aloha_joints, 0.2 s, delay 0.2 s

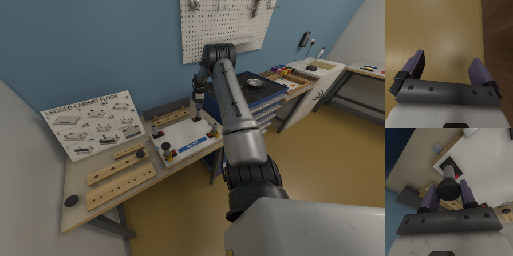R joints -23 122 -63 69 0 50 97, 189 -828 992, 1 0 -100, -12 99 0, 45. L joints 24 -11 138 48 6 9 140, 75 360 392, -31 44 -84, 93 31 -19, 94. Torso joints 337. Base. Head -85 44. Camera 167 -82 1491, 6 -72 -69, -100 -9 0
[0.421, -0.189, 2.407, 0.838, 0.101, 0.152, 2.437, 1.00, -0.405, 2.131, -1.100, 1.208, 0.007, 0.871, 1.685, 0.48, 0.337, 0.000, 0.000, 0.000, -1.482, 0.768]

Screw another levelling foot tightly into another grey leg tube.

[0.420, -0.190, 2.407, 0.838, 0.101, 0.152, 2.437, 1.00, -0.415, 2.117, -1.090, 1.206, 0.004, 0.859, 1.686, 0.42, 0.337, 0.000, 0.000, 0.000, -1.480, 0.769]
